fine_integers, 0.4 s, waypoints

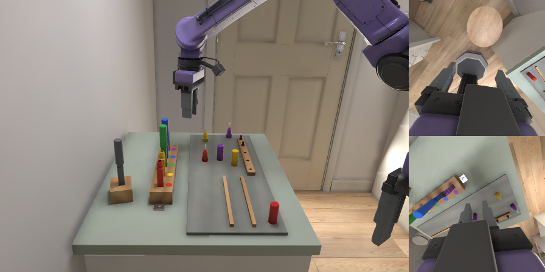R 376 -651 128, 1 0 -100, -82 -57 0, 26. L 474 -7 165, 0 0 -100, 0 -100 0, 94. Camera 834 57 421, -54 -74 -40, -82 58 3
37618,-65144,12765,-27860,14512,-112,2643,47435,-689,16524,-31416,0,10,9400

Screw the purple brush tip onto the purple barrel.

21701,-65632,7288,-30237,8406,0,2643,47476,-670,16505,-31417,-1,1,9400
